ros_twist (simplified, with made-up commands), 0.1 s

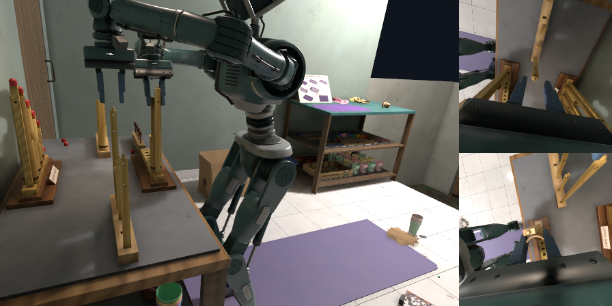R 397 104 289, -2 34 -94, 100 3 -1, 31. L 526 213 317, 0 0 -100, 100 1 0, 34. Base. Camera 563 1011 456, -40 -85 -33, -91 40 8

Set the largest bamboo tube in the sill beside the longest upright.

right_twist: {linear: {x: 0.000, y: 0.000, z: 0.000}, angular: {x: 0.00, y: 0.00, z: 0.00}}
right_gripper: {position: 0.001}
left_twist: {linear: {x: -0.001, y: 0.000, z: -0.035}, angular: {x: 0.00, y: 0.00, z: 0.00}}
left_gripper: {position: 0.034}
cmd_vel: {linear: {x: 0.000, y: 0.000}, angular: {z: 0.00}}
